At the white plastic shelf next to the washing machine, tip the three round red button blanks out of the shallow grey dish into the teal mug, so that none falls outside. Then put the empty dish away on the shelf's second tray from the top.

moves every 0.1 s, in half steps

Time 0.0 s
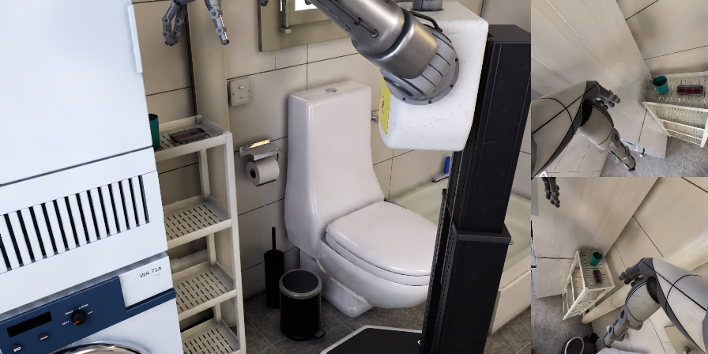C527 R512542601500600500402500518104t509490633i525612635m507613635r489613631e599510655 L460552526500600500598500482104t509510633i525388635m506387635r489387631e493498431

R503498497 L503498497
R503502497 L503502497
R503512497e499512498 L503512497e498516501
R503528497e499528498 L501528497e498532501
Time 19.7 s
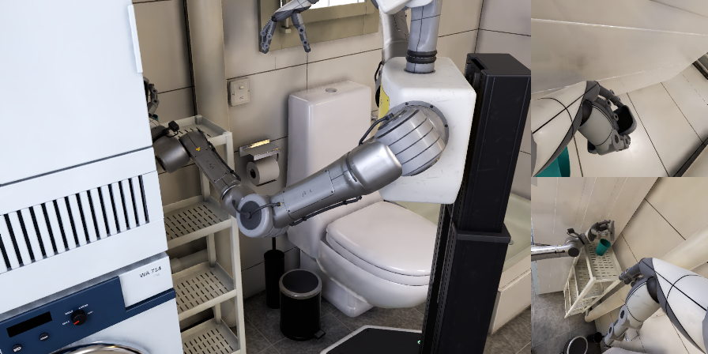C527 R512575601500600500402500518104t509490633i525612635m507613635r489613631e599543655 L408594581503440580596524514032t514479633i527407637m505455621r487408634e494650489

L541492465474500516500
L548490460469500520500
L552494458467502521500
L553498460466502521500
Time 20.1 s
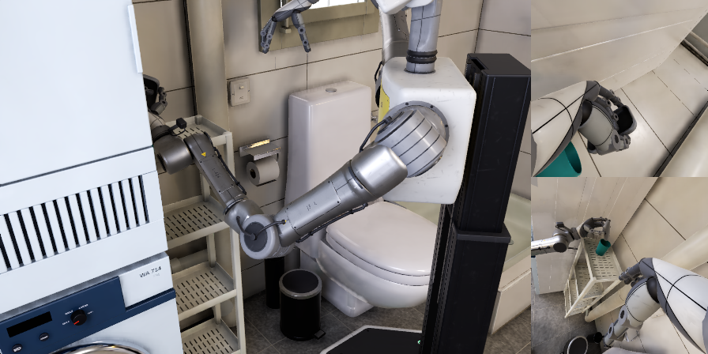C527 R513575601500600500402500518104t509490633i525612635m507613635r489613631e599543655 L417593574509459591592538508032t514479633i527407637m505456621r487408634e496657477

L554508459466502521500
L555516461466500521500
L556530458466500521500
L557542460466502521500
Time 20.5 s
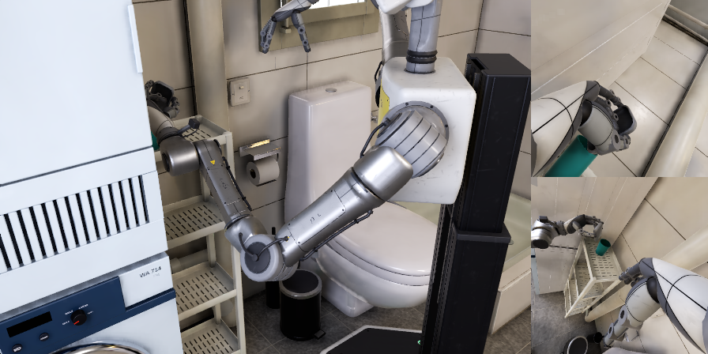C527 R512575601500600500402500518104t509490633i525612635m507613635r489613631e599543655 L428598567512484598586551497032t514479633i527407637m505455621r487408634e497660461

L554558459466502521500
L553570462465502519500
L549580466465504519500
L546586471465504519500
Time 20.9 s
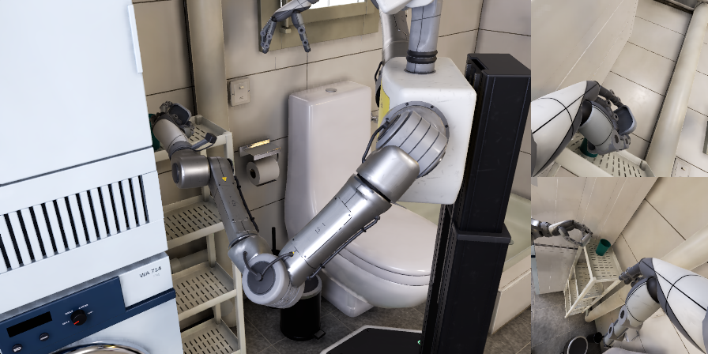C527 R513575601500600500402500518104t509490633i525612635m507613635r489613631e599543655 L438613560513510599578560484032t514479633i527407637m505456621r487408634e499660441

L540590476465504519500
L536592482464504518500
L528594488464504518500
L525596493464504518500
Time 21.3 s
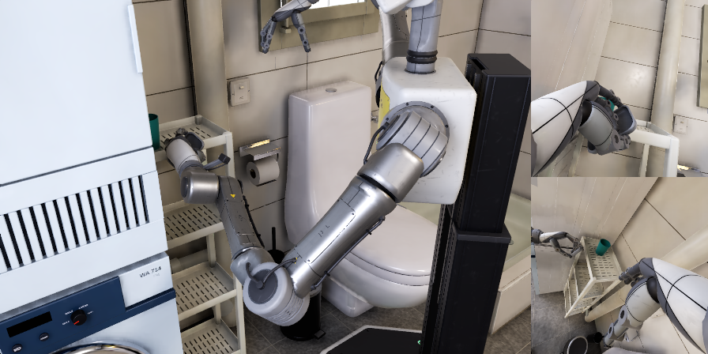C527 R513575601500600500402500518104t509490633i525612635m507613635r489613631e599543656 L445633556511536593570564467032t514479633i527407637m505455621r487408634e500656428

L521598498463504516500
L516598502463506516500
L512598503463506516500
L509596507463504516500
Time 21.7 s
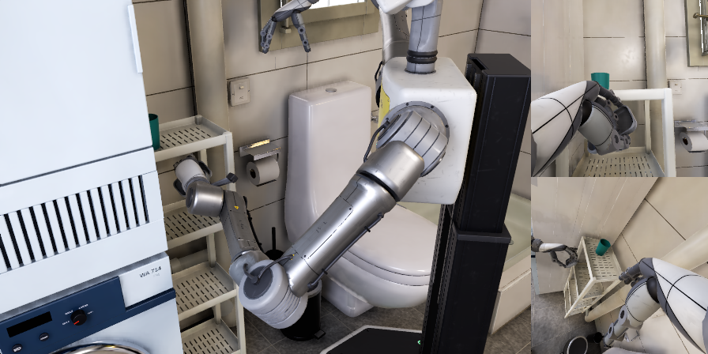C527 R512575601500600500402500518104t509490633i525612635m507613635r489613631e599543655 L449655556508559580561560449032t514479633i527407637m505455621r487408634e498652424

L508598509462504514500e480482513
L506600513462504514500e477484523
L506598513462504514500
L506594515465504515500
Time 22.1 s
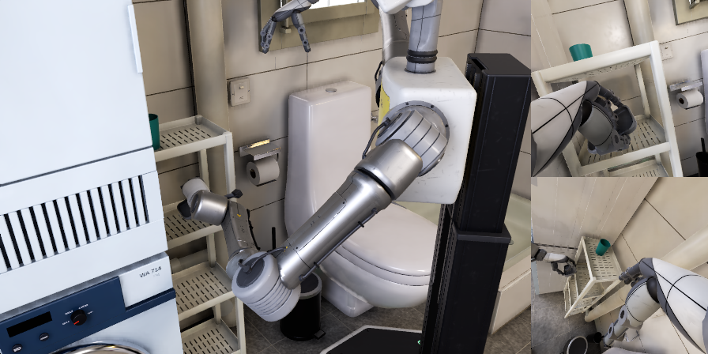C527 R512575601500600500402500518104t509490633i525612635m507613635r489613631e599543655 L449677558503579562554551433032t514479633i527407637m505455621r487408634e495650428

L506582513469504513500
L506566508476502510500
L503534503487500506500
L504512498
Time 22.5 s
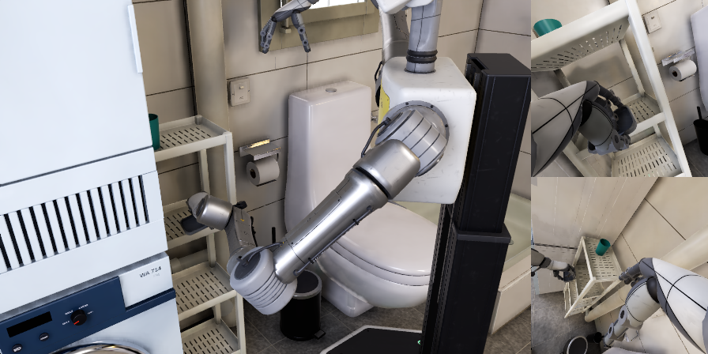C527 R512575601500600500402500518104t509490633i525612635m507613635r489613631e599543655 L450692560498588547549542424032t514479633i527407637m505455621r487408634e494652434

L501498497498500501500
hold
hold
hold
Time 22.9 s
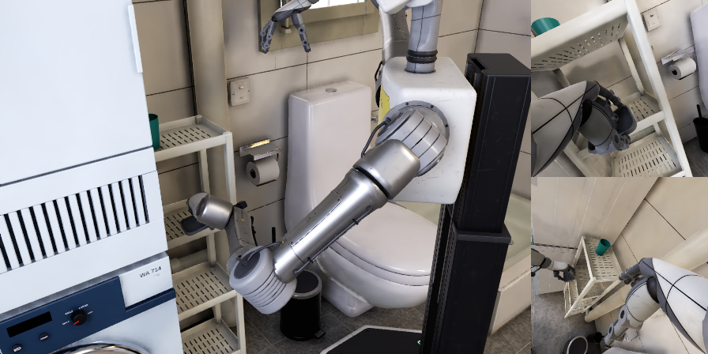C527 R513575601500600500402500518104t509490633i525612635m507613635r489613631e599543655 L450692559498588547549541423032t514479633i527407637m505455621r487408634e493652434

hold
L500498500
hold
hold
hold
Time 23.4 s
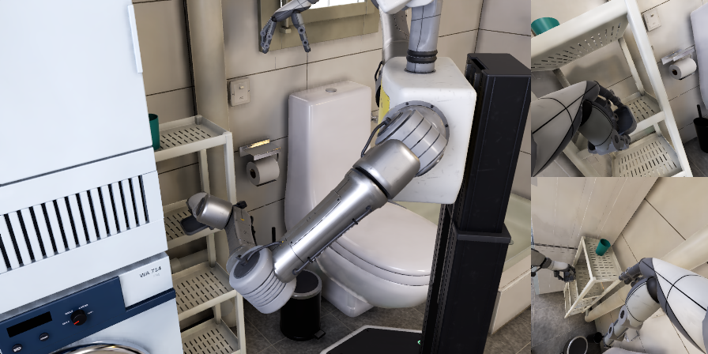C527 R512575601500600500402500518104t509490633i525612635m507613635r489613631e599543655 L450692560498588547549541423032t514479633i527407637m505455621r487408634e493652434

L486506523496498500500
L470514552491496499500
L457520577487492499500
L451522589482490499500
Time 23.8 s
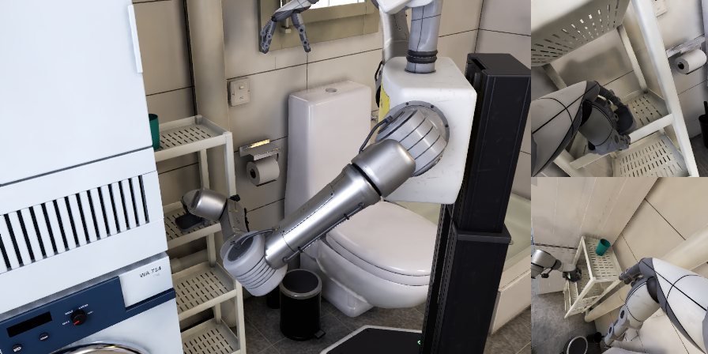C527 R512575601500600500402500518104t509490633i525612635m507613635r489613631e599543655 L443696571497591540552536423032t514479633i527407637m505456621r487408634e490651446

L450524596482490499500
L449526594480490500500
L458538579475492498500e486454641
L468546562472492495500e493446636
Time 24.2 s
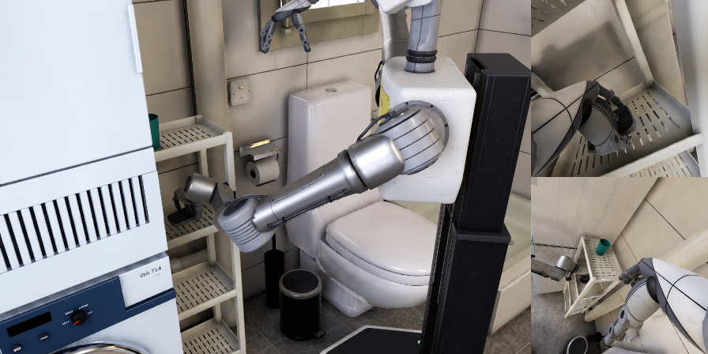C527 R512575601500600500402500518104t509490633i525612635m507613635r489613631e599543655 L433704589498597525557521421032t514479633i527407637m505456621r487408634e485644474

L478548535473494492500e504456616
L490544517475494491500e514470594
L497534503482496493500e516480572
L500524500487498495500e517486554
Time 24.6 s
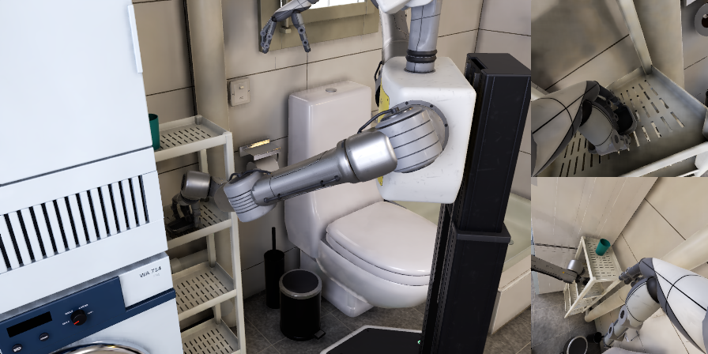C527 R513575601500600500402500518104t509490633i525612635m507613635r489613631e599543655 L431713592504599510561505421032t514479633i527407637m505456621r487408634e487637493

L499510498
hold
hold
hold
hold
